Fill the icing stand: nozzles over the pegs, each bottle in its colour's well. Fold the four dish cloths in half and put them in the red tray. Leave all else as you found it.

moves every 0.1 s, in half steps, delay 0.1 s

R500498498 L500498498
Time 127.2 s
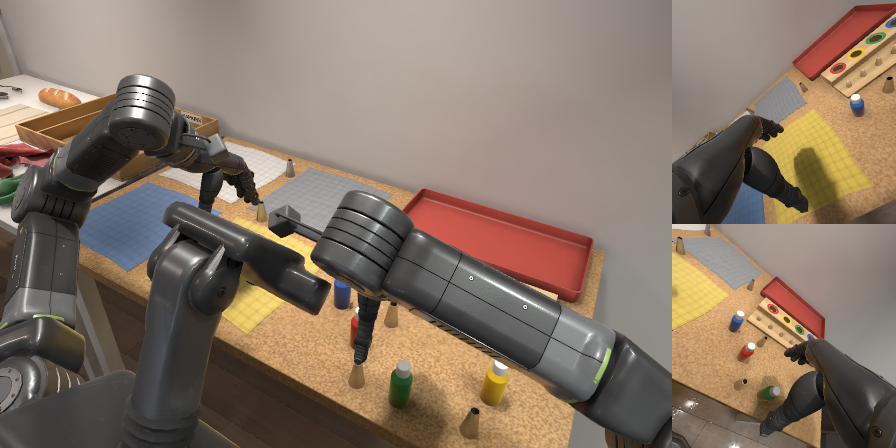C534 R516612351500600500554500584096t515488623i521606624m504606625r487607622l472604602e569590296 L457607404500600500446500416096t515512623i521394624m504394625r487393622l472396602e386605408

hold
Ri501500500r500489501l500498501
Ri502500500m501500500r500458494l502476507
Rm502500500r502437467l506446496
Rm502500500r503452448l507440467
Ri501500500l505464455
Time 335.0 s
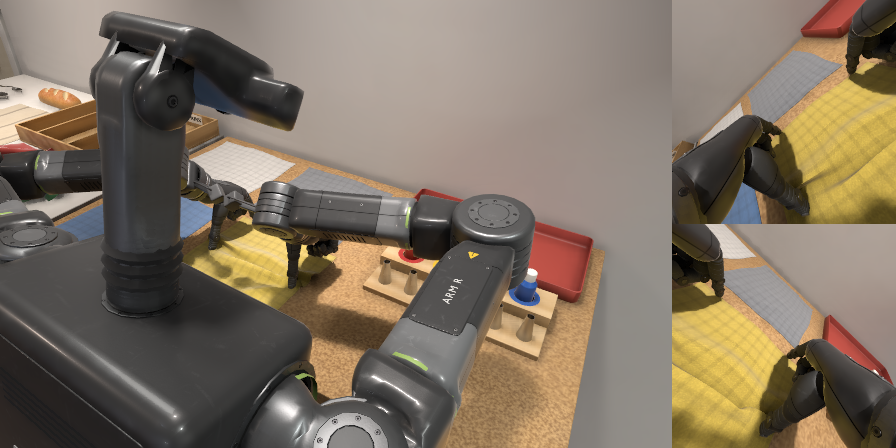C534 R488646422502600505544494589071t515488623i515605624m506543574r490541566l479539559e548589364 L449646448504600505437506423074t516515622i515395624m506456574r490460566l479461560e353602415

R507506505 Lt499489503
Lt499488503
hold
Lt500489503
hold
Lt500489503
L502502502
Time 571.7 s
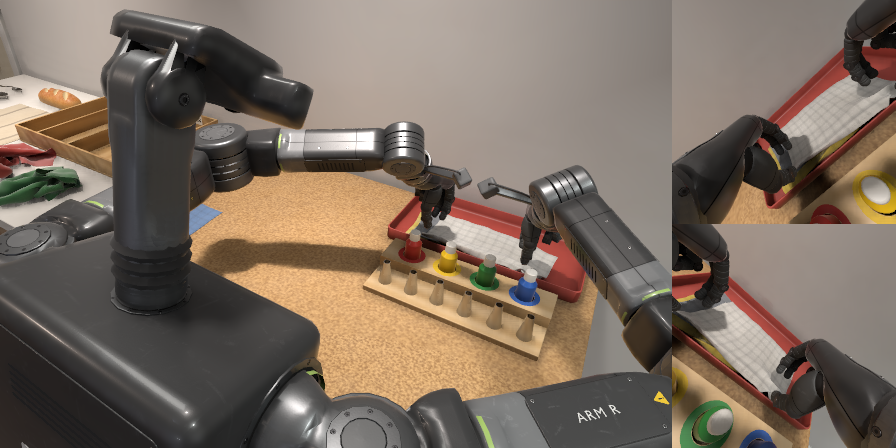C534 R588631417504600508541491591027t515526624i524568625m506568625r490540566l479539560e584595312 L550631442506600506435509424026t515473624i524433625m506432625r490460566l478461560e451593426

R501452506t500494500i500505500m500505500 L501452504t500506500i500494500m500494500
R501458506 L501458506i500496500
R499474504 L499474504
Lm500499500
hold
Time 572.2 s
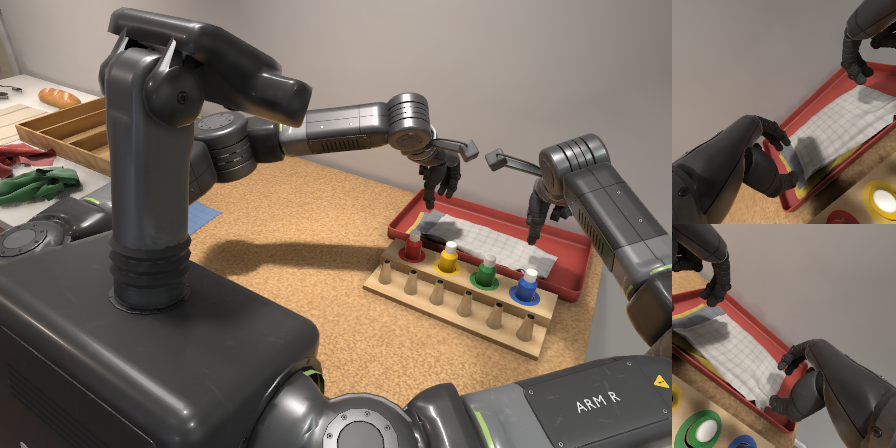C534 R589621418504600508541491591039t515520624i524574625m506574625r490540566l479539560e583590315 L551621444506600506435509424039t515480624i524426625m506426625r490460566l478461560e453587424

hold
hold
hold
R496496499 L496498501
R494496499 L494498501
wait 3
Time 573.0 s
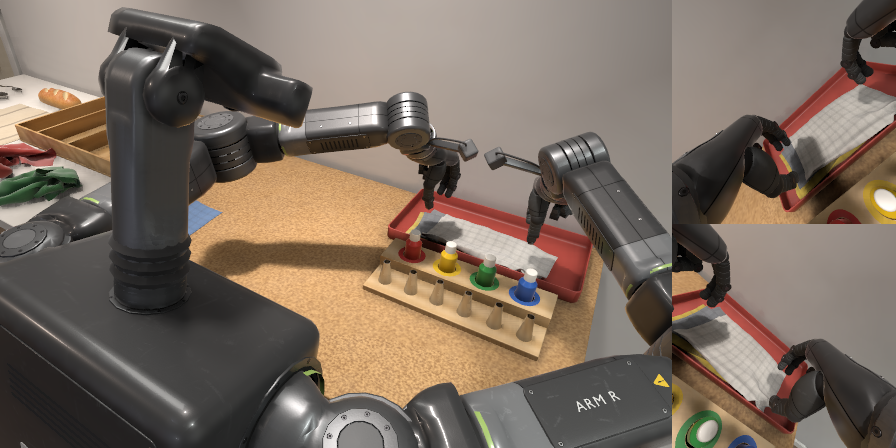C534 R589620418504600508541491591040t515519624i524574625m506574625r490540566l479539560e583590315 L550620444506600506435509424040t515481624i524426625m506425625r490460566l478461560e452588425

hold
B498506500
B495517500
B491529500
B488540500
B485549499
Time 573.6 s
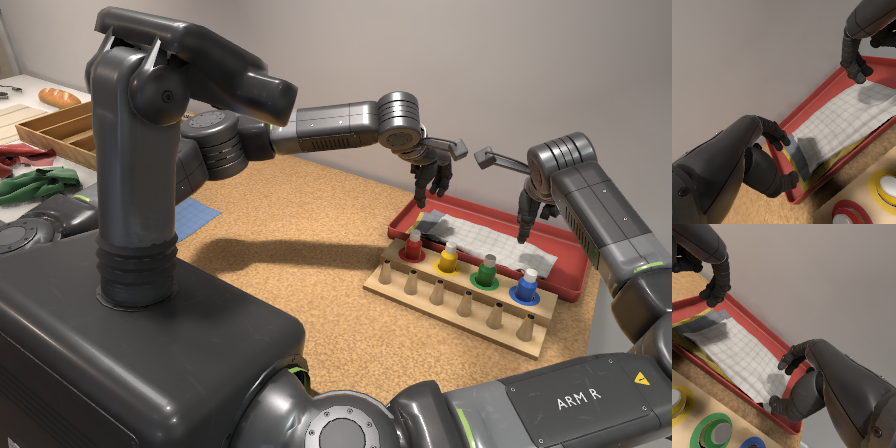C534 R583620420504600508542491591040t515519624i524574625m506574625r490540566l479539560e577590317 L545621445506600506435509424040t515481624i524426625m506425625r490460566l478461560e445588427

B484556499
B483559499
B482560499
B482559500
B483556500
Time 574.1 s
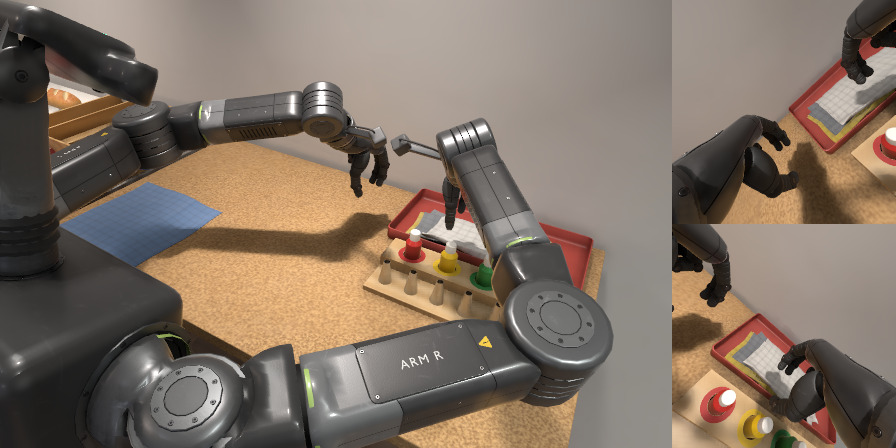C534 R552620428504600508542491591040t515519624i524574625m506574625r490540566l479539560e546590325 L514620454506600506435509425040t515481624i524426625m506425625r490460566l478461560e416588435

B485549499
B488541499
B491531500
R504500499 B494519500
B498508500
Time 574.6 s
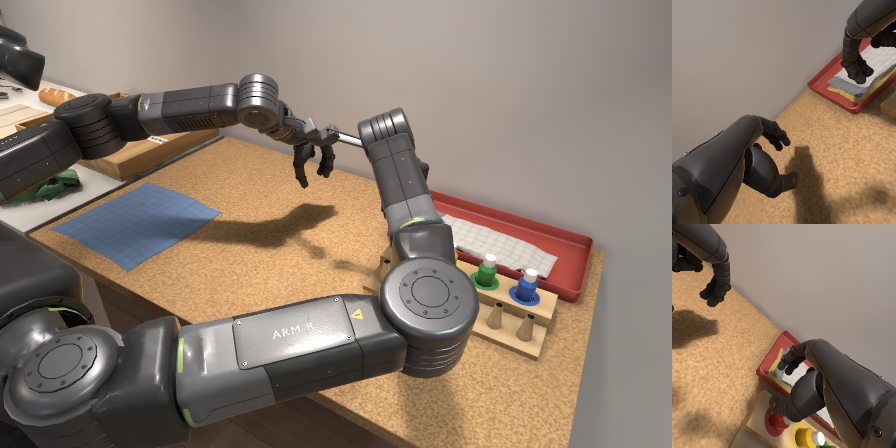C534 R528620435505600508542491590040t515519624i524574625m506574625r490540566l479539560e521590332 L489620461507600506435509425040t515481624i524426625m506425625r490460566l478461560e391588442

hold
hold
hold
R492494499500500500500
hold
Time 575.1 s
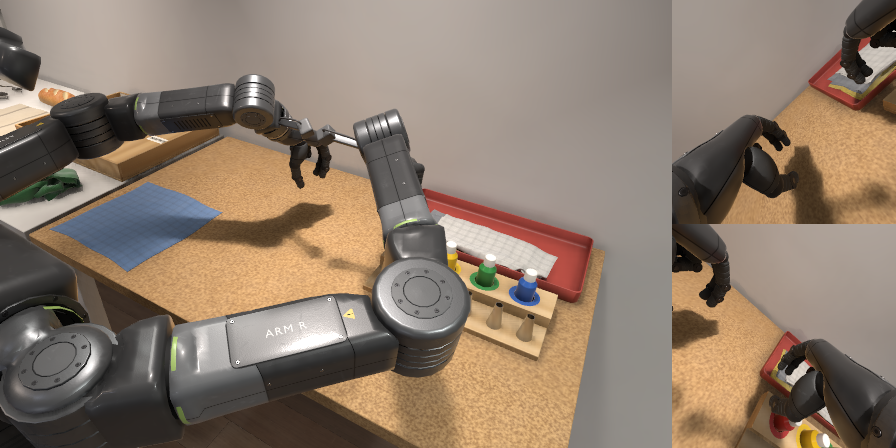C534 R526620436504600508542491590040t515519624i524574625m506574625r490540566l479539560e519590332 L487621461506600506435509425040t515481624i524426625m506425625r490460566l478461560e389588443

hold
hold
hold
hold
hold
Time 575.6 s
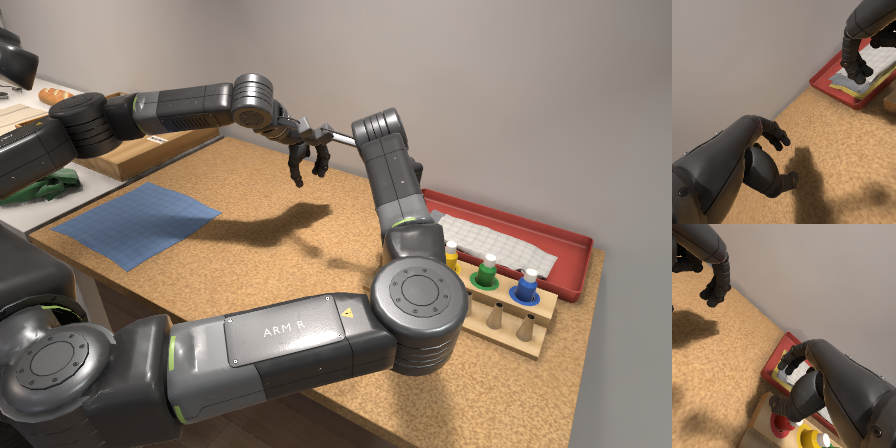C534 R525620436504600508542491590040t515519624i524574625m506574625r490540566l479539560e519590332 L487620462506600506435509425040t515481624i524426625m506425625r490460566l478461560e389588443

R484496499t500494500i500506500m500506500 L484498501t500506500i500494500m500494500
R471498501t500489500i500512500m500512500 L469498501t500511500i500488500m500489500
R455498503t500487500i500513500m500513500 L453498504t500513500i500487500m500487500
R444498505 L440498504
R430498505 L428500506500498500500
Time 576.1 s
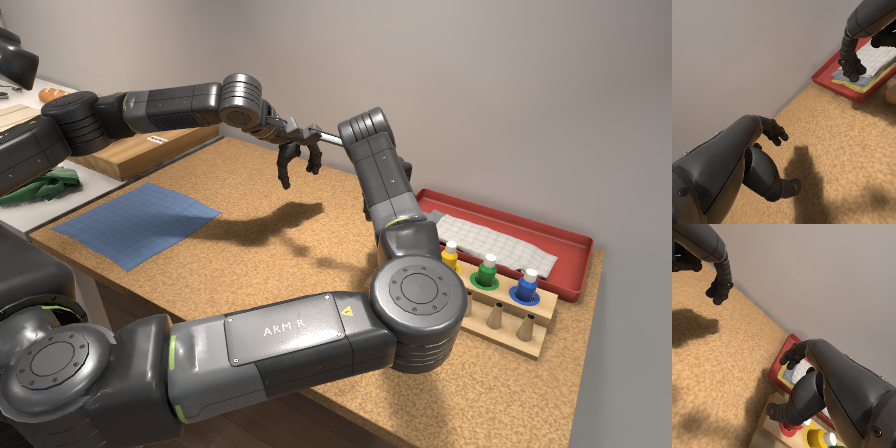C534 R519620436504600508542491590064t515507624i524587625m506587625r490540566l479539560e519590333 L480620462506600507435509425064t515492624i524413625m506413625r490460566l478461560e384588446

R420500507500502500500 L416500506
R412500506e491490529 L408500507e420502527
R404500506500502500500 L401500508e409500525
R404498506 L401500508500498500500
R401500508 L399500508
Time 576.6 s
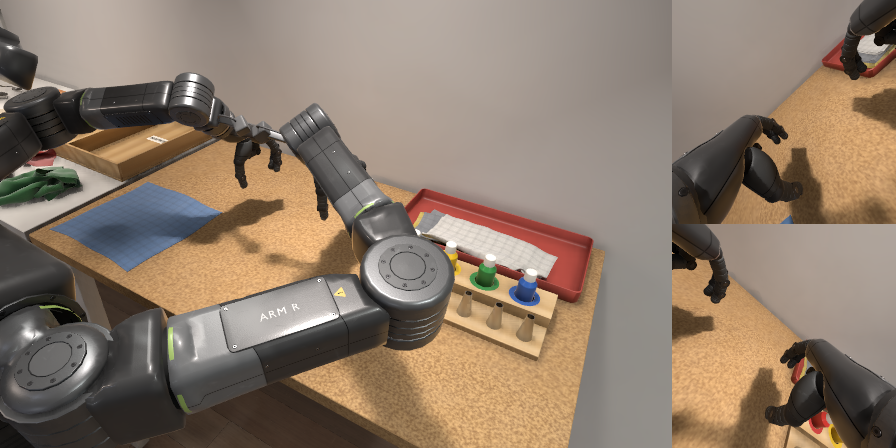C534 R497621438504600508543491590068t515505624i524588625m506588625r490540566l479539560e517588339 L458621464507600507436510424068t515495624i524412625m506411625r490460566l478461560e363589453

R403500508500502500500 L401500508500498502500
R404502506 L401500508498498502500
R404500506500502500500e470486556 L401500508498498500500
R404500506500502500500e466484557 L402500506500498500500e402506492
R404500506e462486559 L402500506e405502484
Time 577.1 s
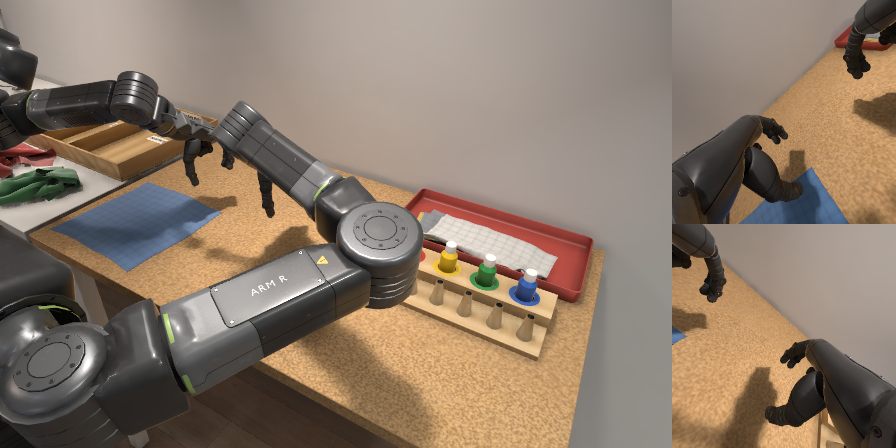C534 R473621440504600508545491589068t515505624i524588625m506588625r490540566l479539560e511586352 L432622467507599507437510423068t515495624i524412625m506411625r490460566l478461560e339592455

R404500506502502500500e458490560 L402498506500498502500
R406502505e454490559 L404500506500496502500
R406502505500502500500 L403500508
R406502507 L403502508500498500500
R406506507500502500500 L402504506500498500500
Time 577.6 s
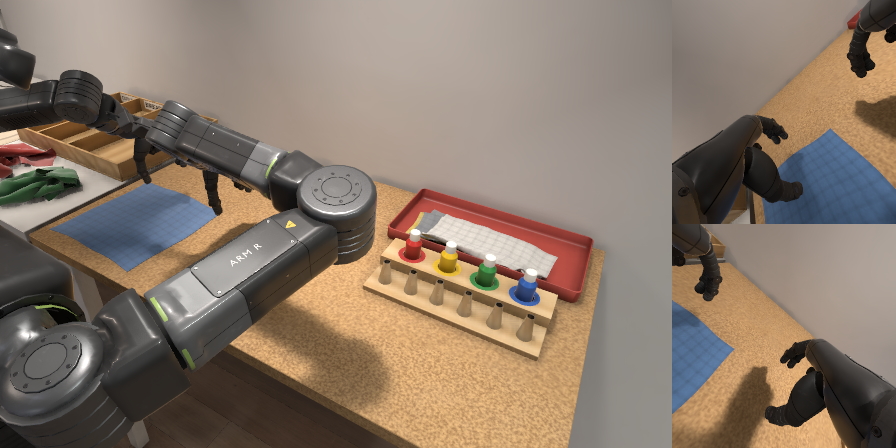C534 R448622442505600509546490588068t515505624i524588625m506588625r490540566l479539560e500583367 L407622469506599508439510422068t515495624i524412625m506411625r490460566l478461560e314594449

R408514505 L404512504
R410524503 L408520505
R420532503e440510545 L418530505500498500500
R431538503502502500500e445510538 L426536504
R443536503 L439538502
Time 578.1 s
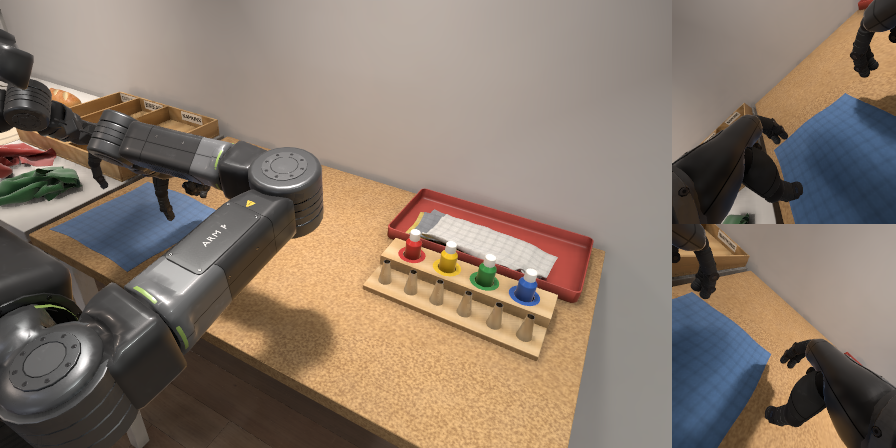C534 R425628444505600509547490588068t515505624i524588625m506588625r490540566l479539560e484584382 L383628471507599508440511421068t515495624i524412625m506411625r490460566l478461560e291597435

R455534501 L451536502
R467530501 L465532500
R478522500500500500500 L476522500
R488510498 L488512498
L496502497
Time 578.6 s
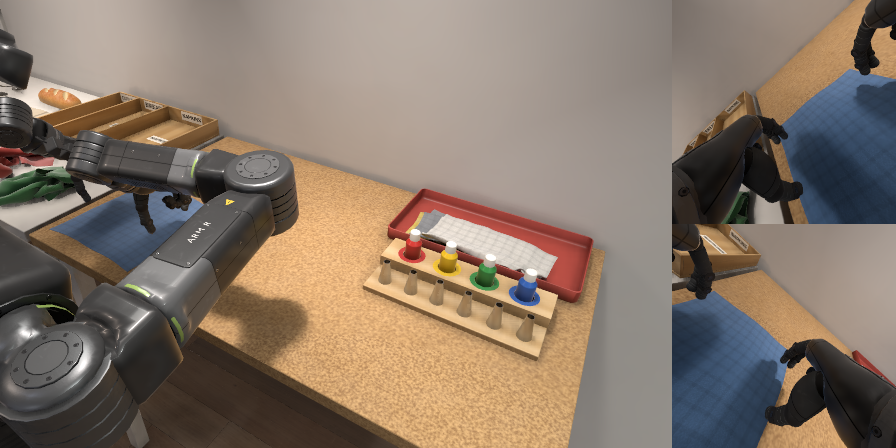C534 R415636445505599509548490587068t515505624i524588625m506588625r490540566l479539560e474588387 L373636472507599508440511420068t515495624i524412625m506411625r490460566l478461560e281598424

L500498498
R500498498
hold
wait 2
R503498496 L503496496
hold
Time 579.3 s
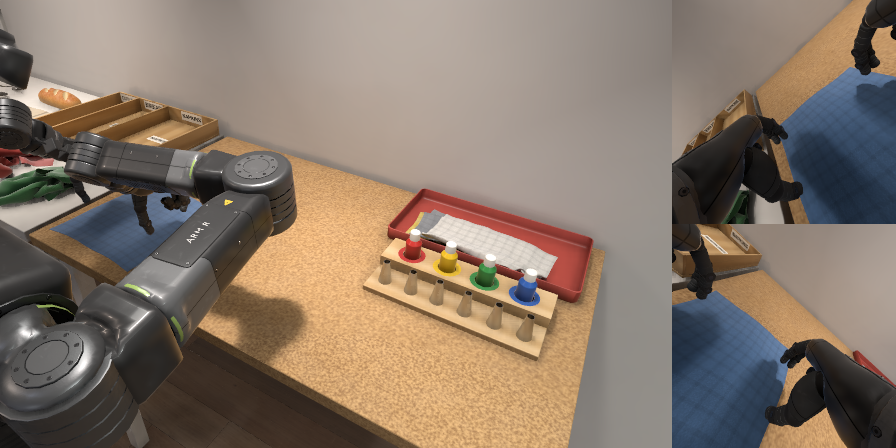C534 R415637445505599509548490587068t515505624i524588625m506588625r490540566l479539560e474588388 L373636472507599508440510420068t515495624i524412625m506411625r490460566l478461560e280598423

R503498496
hold
hold
R501510496 L503510496
R501522496 L503520496
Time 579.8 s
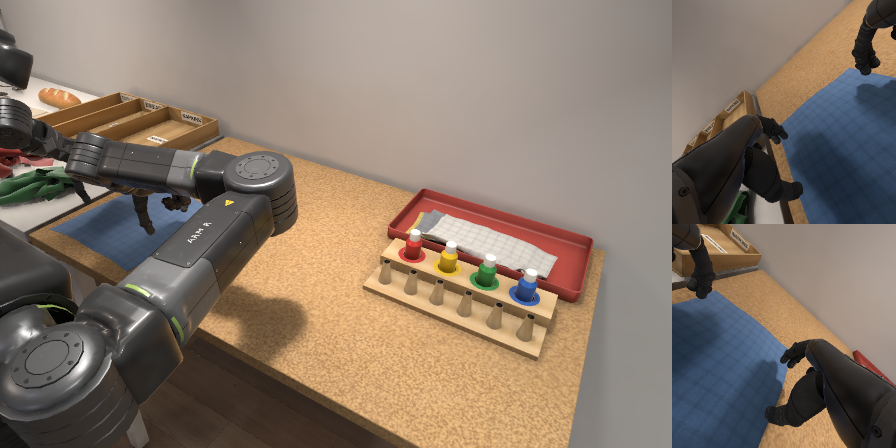C534 R415637445505599509548489587068t515505624i524588625m506588625r490540566l479539560e474588388 L373636472507599508440511420068t515495624i524412625m506411625r490460566l478461560e280598423

R502528498 L501526496
R500524498 L501524496
R500522498 L501522496
R501518496 L500520498
R502514498 L500514498
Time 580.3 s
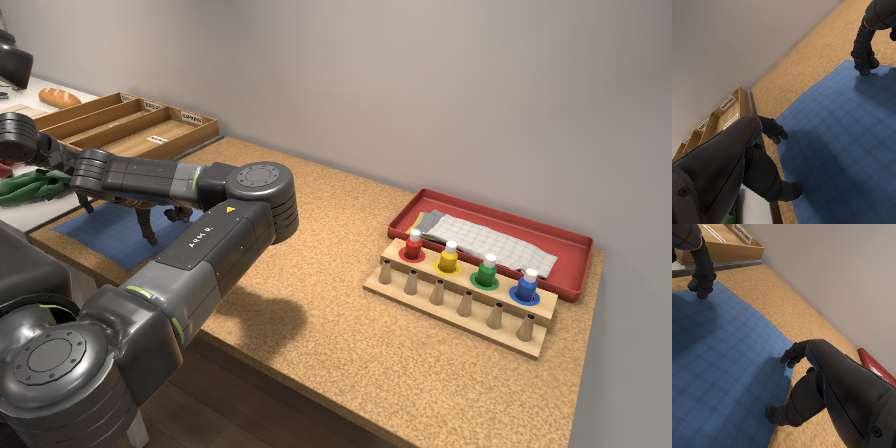C534 R415643445505599509548490587068t515505624i524588625m506588625r490540566l479539560e474592388 L373643471507599508440510420068t515495624i524412625m506411625r490460566l478461560e280598423

R500510498 L500508498
R500506498 L500506498
R500508498
L502506502
Rt501500501 L503506505
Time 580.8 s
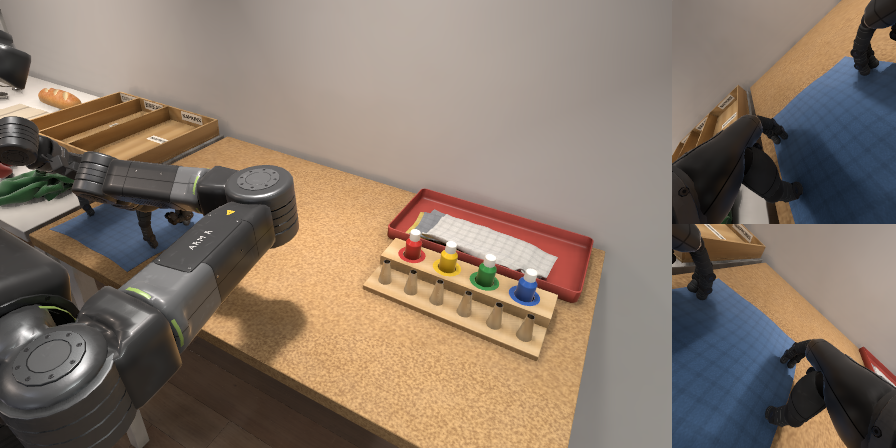C534 R415645445505599509548490587068t514505624i524588625m506588625r490540566l479539560e474593388 L373645471506599508440510420069t514495624i524412625m506411625r490460566l478461560e280598424

L505506507t501500501
L507506507
L507506509t501497501
R502508498 L506506511t501494501
R504508501t502500500 L506506511t501492501
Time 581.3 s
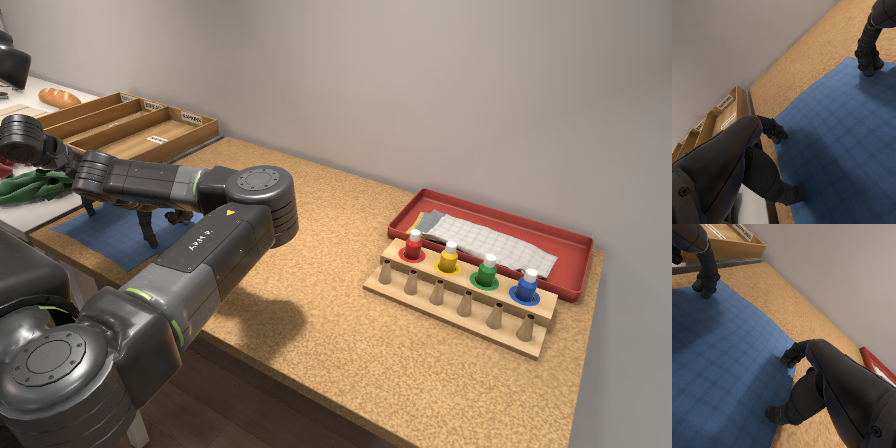C534 R415645445504600508548490587068t514505625i524588625m506588625r490540566l479539560e474594388 L374645473506600507440509420075t515502624i524412625m506411625r490460566l478461560e282599425

R504508503 L509504510t501489501
R505508505 L507504509t500486501
R507508509 L507504507t500483501
R508506512 Lt500482501
R510506512 L503504505t500481500
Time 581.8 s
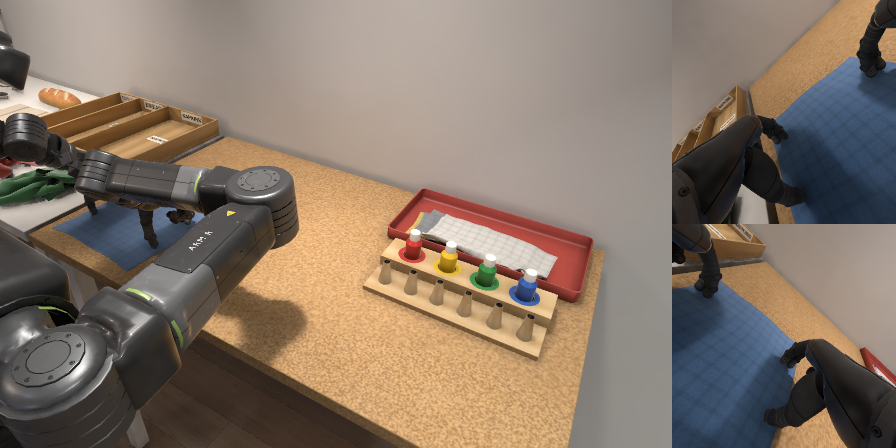C534 R416645446504600508548491587073t514500624i524588625m506588625r490540566l479539560e475594388 L375645475506600507440509420076t515503624i524412625m506411625r490460566l478461560e283599427

R510506512t502507501e502518500 Lt501481500
R512506512t502510501e502524500 Lt501481500
R510506512t502512501e500518500
R511506510t502514501 Lt501484500
Rt501516501 Lt501487500
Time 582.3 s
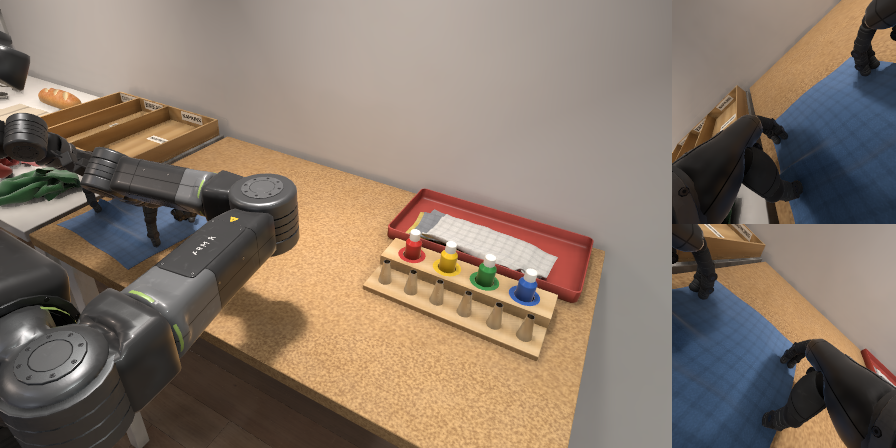C534 R417645448504600508547491588076t515497624i524588625m506588625r490540566l479539560e475597388 L375645475506600507440509420067t515493624i524412625m506411625r490460566l478461560e283599427

R507506505t501516500
Rt501517500 Lt501490500
Rt501517500
Lt501491500
hold
Rt500513500 Lt501492501
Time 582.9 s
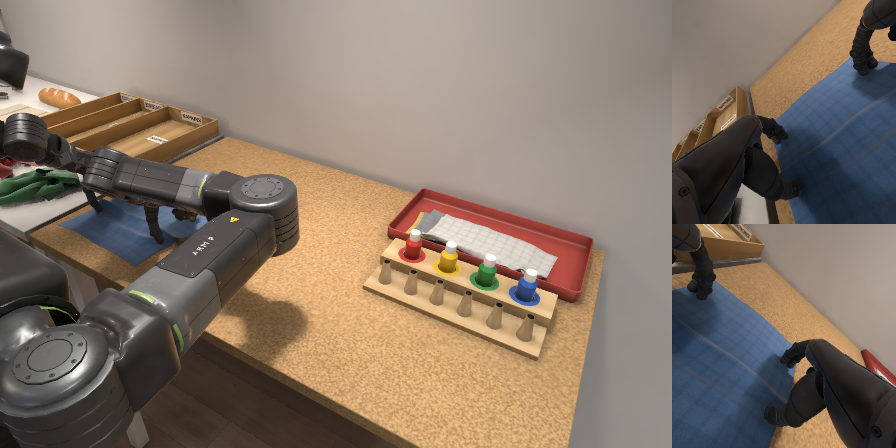C534 R417645449504600508547491588068t516505624i524588625m506588625r490540566l479539560e475597388 L375645475506600507440509420066t515492624i524412625m506411625r490460566l478461560e283599427

Rt500513501
R506500503 L504500503t501493501
R506494503 L502494502
R504490501t500509500 L502490502t501494500
R502486498t500505499i500497500m500498500 L502486498t500499499i500503500m500502500
R499484494500500500500t499503499i500491500m500492500 L501484494500500502500t499499499i500509500m500508500
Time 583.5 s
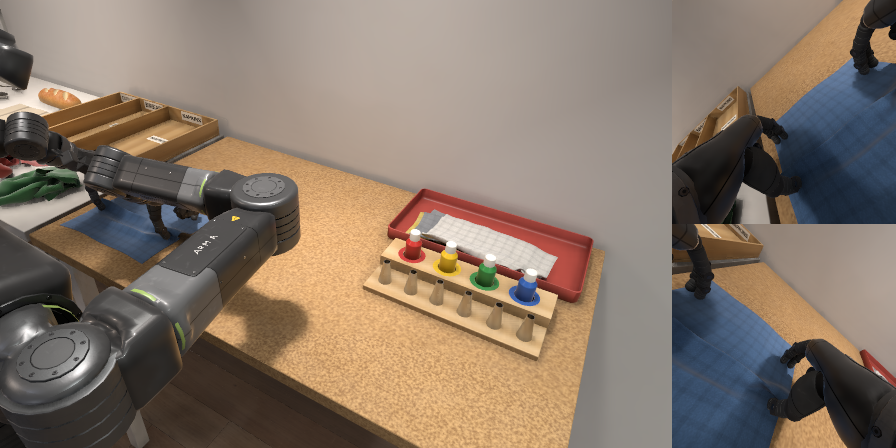C534 R418644449505600508548490587057t516516625i524588625m506588625r490540566l479539560e475596388 L376644476506600508440510420060t516487625i524412625m506411625r490460566l478461560e283599427

R499484494498500502500t499501500i500488500m500488500 L499484494t499497499i500512500m500512500
R499490494495500503500t500501500i500499500m500499500 L500490498495500503500i500505500m500511500
R501496496493500503500t501512498i500496500m500497499r500500498l500500498 L500494500493500503500t500497500i500505500m500505500
R501500496493500503500t500499500m500496500r499500500l500499500 L500498498493500505500i500502500m500501500
R499500494493500503500t500505499i500494500m500494499r500500499l500500499 L501500496495500505500t501489499i499507500m500504499r500500498l501500498
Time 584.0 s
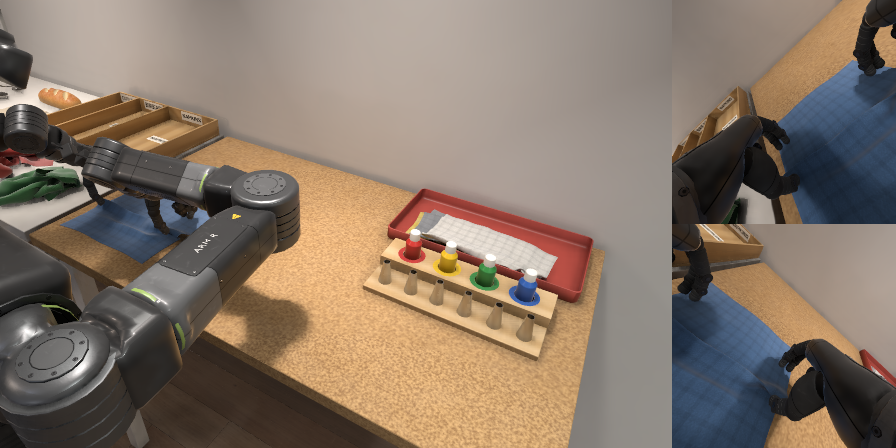C534 R418642448503600506548493588043t516522624i524580625m506581625r490540566l479539559e475595387 L375642475504600505440506420046t515484624i524422625m506424625r490460566l478461560e284599428

R499500494495500503500t499494501i500498500m500497501r500500501l500500501 L500500498495500505500t500501500i499500500m500501500r500500499l501500500
R499502494495500503500 L500500498495500503500t500501500i500499500r500500501
R501502496495500503500 L500500498r500500501l500500501
R501502496t500498500 L500502498498500502500
R501504496 L500506498
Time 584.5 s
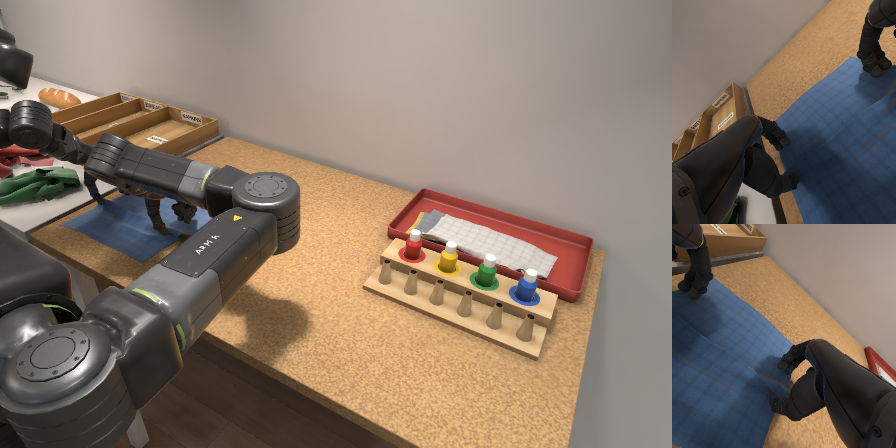C534 R417643448501600501548499588041t515519624i524575625m506575626r490540566l479539560e476596387 L375642475501600501440501420042t515482624i524425625m506425625r490460566l479461559e285599430

R501508496 L501508496
R500510498 L501508496
R500510498 L500508498
R500508498 L500508498
R500508498 L500508498
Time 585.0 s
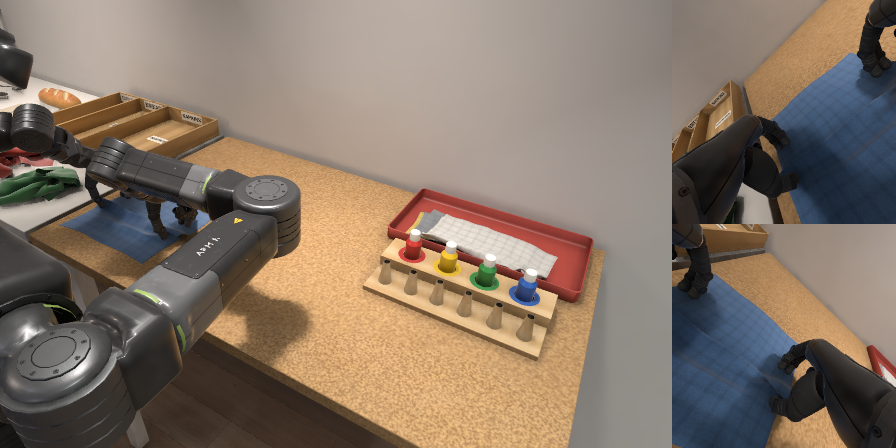C534 R417645447500600500548500588041t515519624i524575625m506575626r490540566l479539560e476598387 L375645475501600500440500420042t515482624i524424625m506425625r490460566l479461560e285599430

R500506498 L500506498
R501504496 L500504498
L500504498
hold
R500506498 Lm500499500
hold
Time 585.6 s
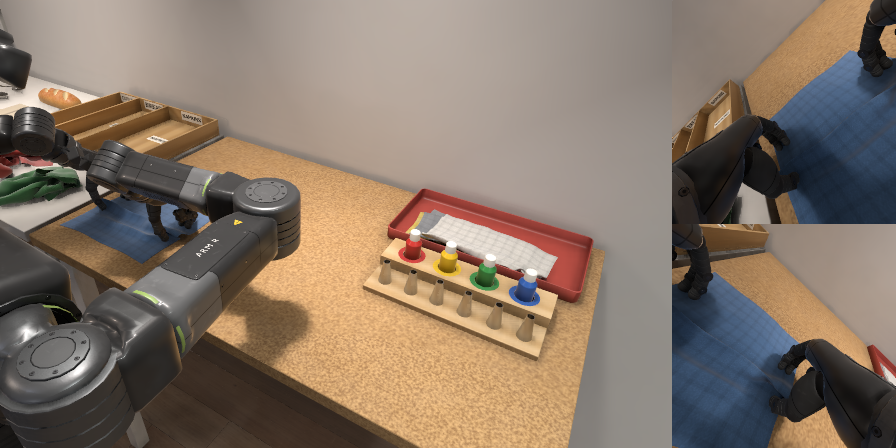C534 R417646447500600501548499588042t515518624i524575625m506575625r490540566l479539560e476598387 L375646475501600500440501420042t515482624i524425625m506425625r490460566l479461560e285599430

Lt500500501m500499501
Rt500505500i500496500m500495500 L500504498t500496500i500505500m500504500
Lt500495500
Ri500496500m500495500 Li500505500m500505500
Ri500496500m500494500 Li500505500
Rt501500500i500496500 Lt500495500i500505500m500505500
Ri500496500m500499499 Lt500498500i500505500
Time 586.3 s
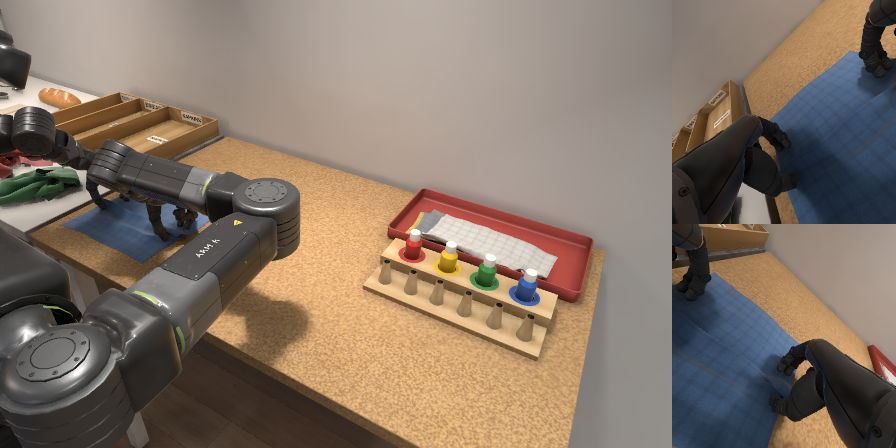C534 R417646447500600501548499588037t515519624i524570625m506573626r490540566l479539560e476598387 L375646475501600500440500420037t515481625i524430625m506427625r490460566l479461560e286600430

R501506496t500501500i500496500 Lt500499500i500505500m501500500
Ri500496500 Li500505500m500498500
Ri500496500 Li500506500
Ri500495500 Li500507499
Ri500495500 L499506496500500502500t501487498i499507498m500505499r500500499l500500499
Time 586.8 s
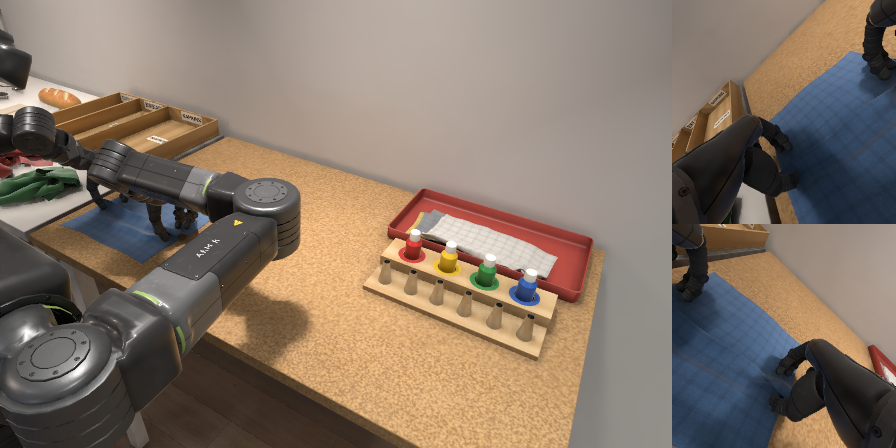C534 R417646447500600500548500588034t515519624i524564625m506572625r490540566l479539560e476598387 L375646475501600500440501420035t515482625i524435626m506428625r490460566l479461560e286600430

Ri500494500 Lt502475494i498512496m500511497r500500497l500500497
Rt500502500i500497500 Lt503465489i497513494m499516494
Rt501514498i499493498m500495499r500500499l500500499 Lt503470490i498511496m499513496r500500497l501500497
Rt502526494i498488495m499489497r500500497l500500497 Li499508498m500508498r500500497
Rt503534489i497483493m499485495l501500497 Lt502485494i499509497m500505499r500500497l501499498
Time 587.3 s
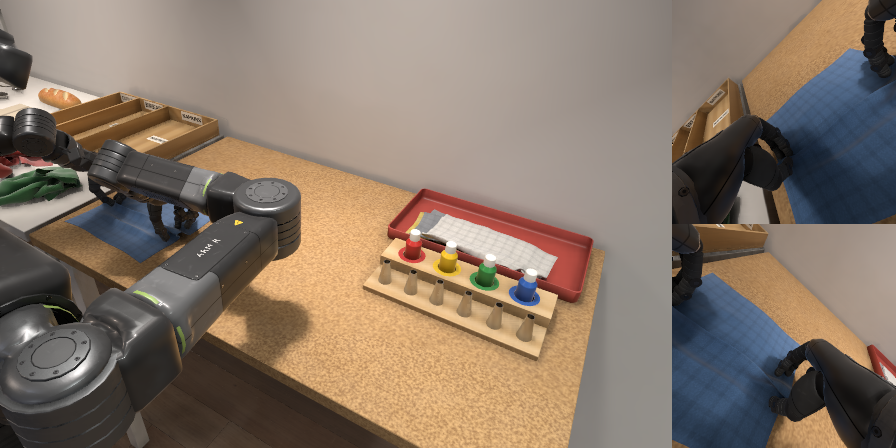C534 R418646448500600501548499588030t515520624i524561626m506571625r490540566l479539559e476598387 L375646475500600500440500420000t516460620i522447622m505443621r490460563l479461556e286600430

Ri497485494m499488496r500500497 Lt502483493i498511497m500505499r500500497l500500498
Rt502515494i498489496m500492498r500500497l501501498 Lt502482492i498512496m500505499r500500497l500500498
Ri498488496r500500497l501500498 Lt502481492i497513496m500505499l500500498
Rt502516493i497486495m500494498r500500497l500500498 Lt502479492i497514495m500506499r500499498l500499498
Rt502518493i497485495m500493498r500500497l500500498 Lt502479491
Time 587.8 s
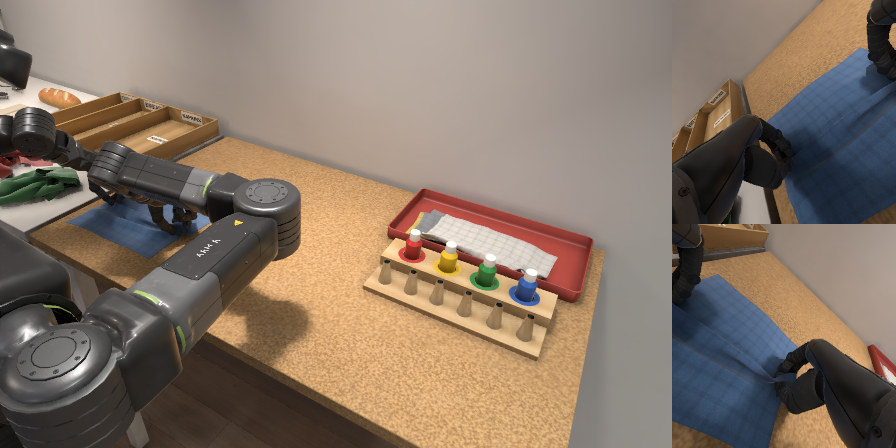C534 R418646447501600501548499588000t517540620i523553624m506557622r490540561l479540555e476598387 L375646475500600500440500420000t516460621i523449624m506448621r491460559l479460553e285600430

Rt502519492i497484495m500493498l500500498 Lt503478490i496515494m499507497l500499499
Rt502521491i496484494m500492497r500501498l500501498 Lt502478490m499508497r499499499l500499499
Rt502523491i494484494m499491497
R501504496498500500500t503523490i496482493r500501498l500501499 Lt503477489i493514494r500499499
Rt504524489m499492496r499501499l500501499 Lm500508496r500498499
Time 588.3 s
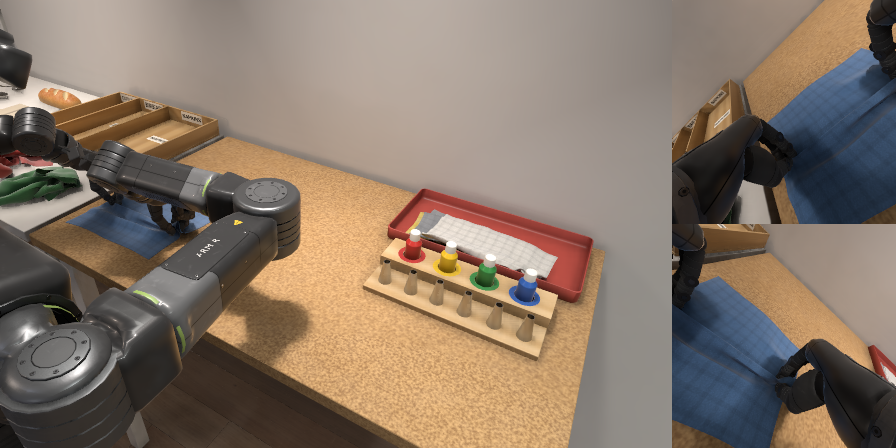C534 R417646448500600501548499588000t515539622i520552626m506554622r491540558l479540552e476598387 L375646475500600500440500420000t516458622i526451625m505449622r490459557l478459551e286600430

Rt503526489i493482492m500491496r499501499 Lt503476489
Rm500490496r500502499l500501499 Li494515493m500508496
Lm500509496
Rt503527488m499489495
Lt503475488i494516492m499510495
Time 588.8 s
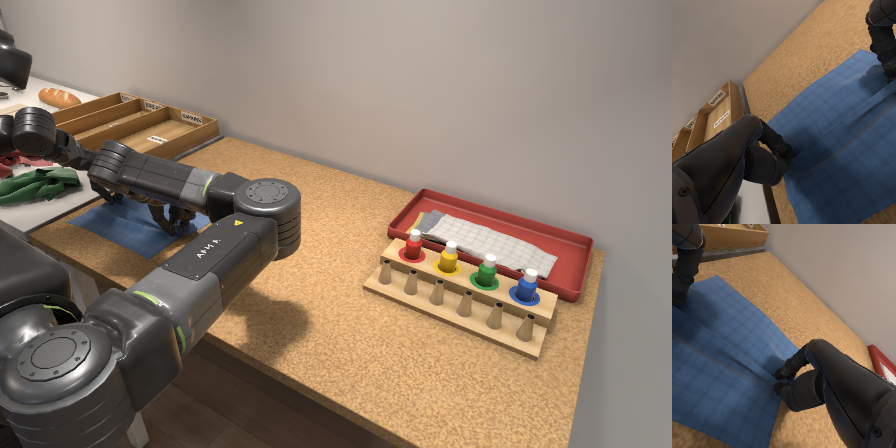C534 R418646447500600501548499588000t515539623i526550626m507553624r490542556l478542551e476598387 L375646475500600500440500420000t515458622i525451625m506449622r490457556l478458551e286600430

hold
Rm498489494
Li494517492
hold
hold
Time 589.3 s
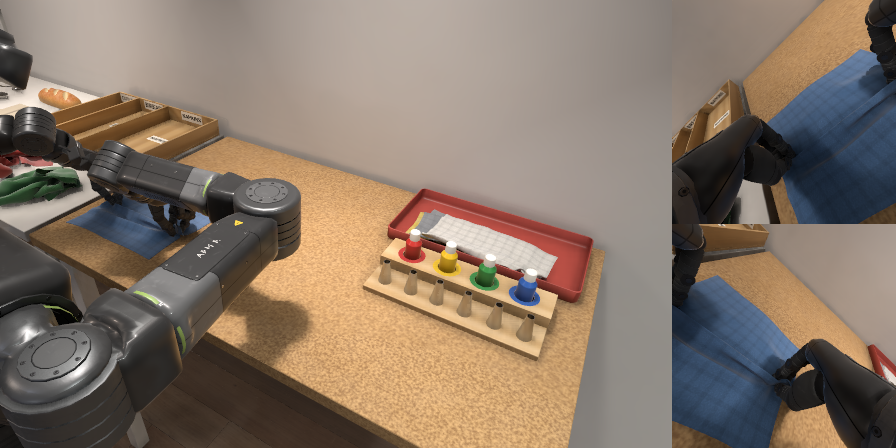C534 R417646447500600501548499588000t515539623i526550626m506553624r490543556l478542551e476598387 L375646475500600500440500420000t514457622i524451625m503450623r490457556l478458551e286600430

R500502498t503523490i493485493m500491495 L498502498t504479491i495514494m502508497
R500498498t503521492i494486494m500492496 L498498498t503482492i495513494m502506497
R501496496t502519493i494488495m499493497 L498496498t503484493i496513494m502506497
R501492496t502518494m499493497 L498492500t504485494m501505498
R501488496t502517494i493489496 L498488500t504486495i499513495
R503484496t502516494 L498484498m500505498
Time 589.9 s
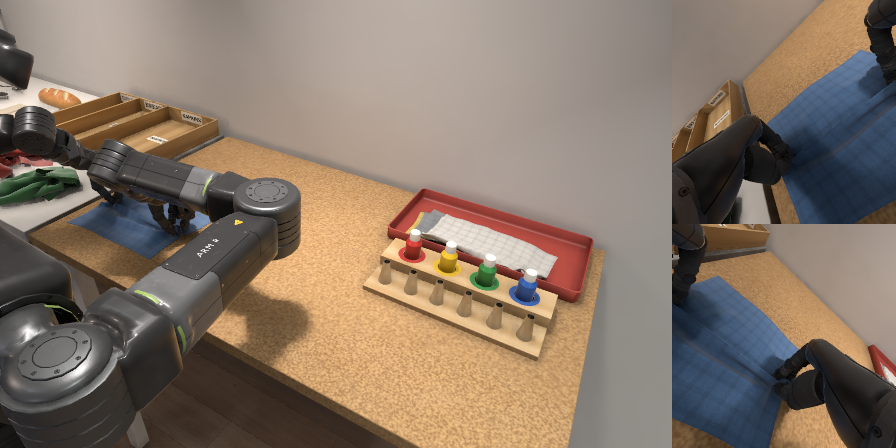C534 R417645447500600500548500588000t515540623i527549625m506554624r490543556l478542551e476598387 L375645475500600500440500420000t513457622i522450626m505450623r490457556l478458551e286600430

R502482498 L498482498t503487495
R502482498m500493497 L500482498t502487495i495511495
R500484498e498486502 L500484498t502488495i495510496
R501486496t503515494 L500486498e502492502
R501488496 L500488498
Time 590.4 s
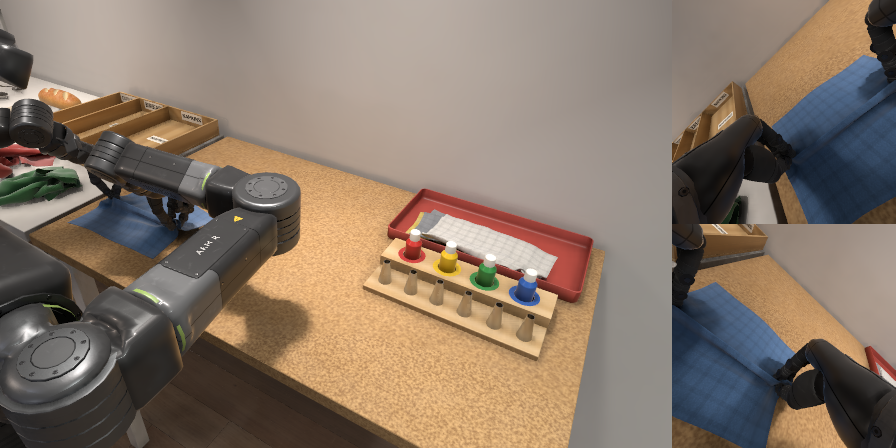C534 R417642447500600500548500588000t513540623i525550625m507554625r490543556l478542551e476596387 L375642475500600500440500420000t514456622i525450626m505451623r490457556l478458551e286599430

R502490498m499493497 L500488498
R502494498
hold
hold
R501492496 L500492498
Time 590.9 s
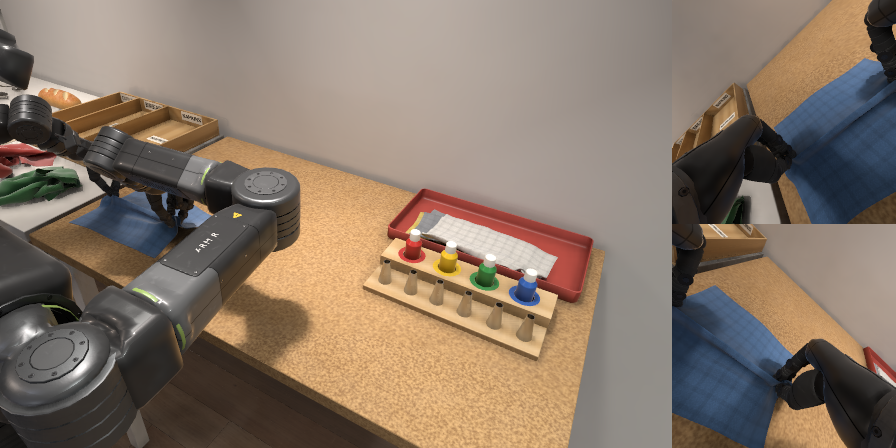C534 R417640447500600500548500588000t513539623i524549625m506554625r490543556l478542551e476594387 L375640475500600500440500420000t515456622i525451625m505451623r490457556l478458551e286598430

R501486496e498480500 L500486498
R500482498e496470499 L500482498
R502482498502500498500e498472498 L500480498502500498500
R500478498e496478499 L500478498
R501476496502500498500e496482499 L498476498502500498500
